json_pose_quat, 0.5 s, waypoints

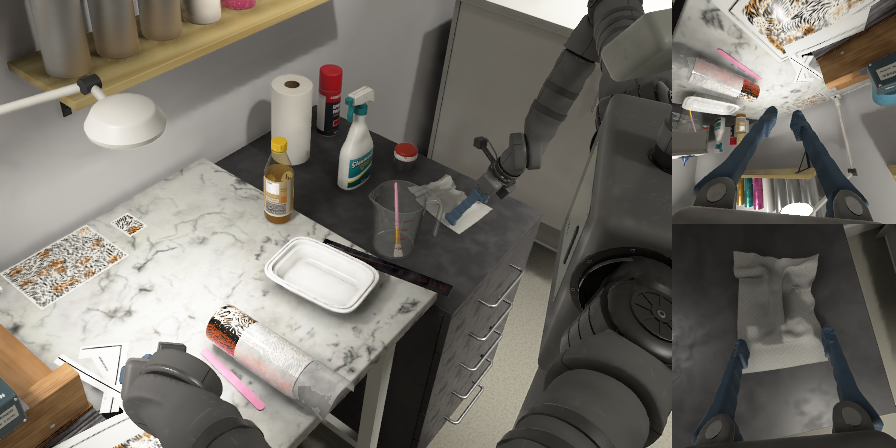R 287 -563 18, 38 -18 -91, -42 -91 0, 114. L 581 320 287, 47 -53 -71, 86 45 24, 22. Camera 201 778 1047, 23 -72 -65, -93 -35 6
{"right": {"position": [0.287, -0.563, 0.018], "rotation": [0.047, 0.953, -0.212, 0.211], "gripper": 0.114}, "left": {"position": [0.581, 0.320, 0.287], "rotation": [0.372, 0.515, 0.767, -0.094], "gripper": 0.022}}

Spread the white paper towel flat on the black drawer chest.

{"right": {"position": [0.288, -0.565, 0.015], "rotation": [0.044, 0.953, -0.213, 0.212]}, "left": {"position": [0.581, 0.319, 0.287]}}
